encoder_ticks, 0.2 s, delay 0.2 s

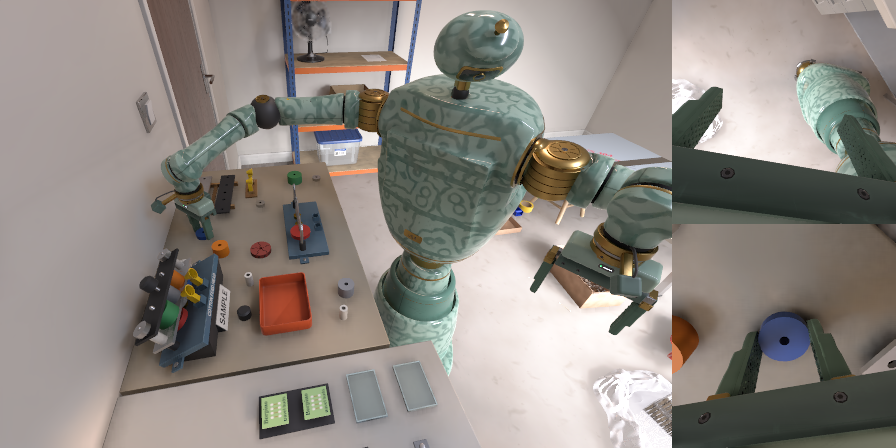R joints 97 51 -104 63 123 -94 30, 567 -445 915, -1 -1 -100, 17 -99 1, 44. L joints 85 92 -54 134 157 -135 95, 301 380 1087, 0 0 -100, 0 -100 0, 110. Torso joints 314. Base. Camera 824 312 1528, -57 -52 -63, -69 73 2
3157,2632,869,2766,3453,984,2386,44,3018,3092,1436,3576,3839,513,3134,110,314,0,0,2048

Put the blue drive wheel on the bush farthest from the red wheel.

3228,2695,830,2917,3463,962,2477,38,3016,3093,1434,3577,3835,516,3132,110,315,0,0,2048
